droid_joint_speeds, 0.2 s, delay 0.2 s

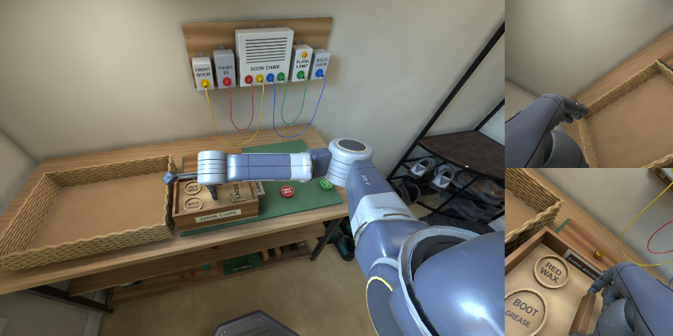R joints 19 77 -89 96 40 -85 81, 520 -16 105, 0 2 -100, 100 -7 0, 36, tips 15 12 124, 15 81 125, 6 45 63, -10 43 56, -22 42 50. L joints 74 97 -48 89 86 -96 16, 470 388 374, 0 0 -100, -100 0 0, 96, tips 15 12 123, 21 -106 124, 4 -106 125, -13 -107 122, -28 -104 102. Torso joints 524. Base. Head -17 46. Camera 111 -22 607, 66 -20 -72, -29 -96 0

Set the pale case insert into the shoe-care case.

[-0.01, 0.00, 0.01, 0.01, 0.00, -0.01, 0.00, 0.64, -0.004, -0.098, 0.011, -0.007, 0.093, 0.010, 0.000, 0.000, 0.000, 0.000, 0.000, 0.000, 0.000, 0.000, 0.000, 0.00, 0.00, 0.00, 0.00, 0.00, 0.00, 0.00, 0.00, 0.000, 0.000, 0.000, 0.000, 0.000, 0.000, 0.000, 0.000, 0.000, 0.000, 0.000, 0.000, 0.000, 0.000, 0.000, -0.001, 0.000, 0.000, 0.00, 0.00, 0.00]
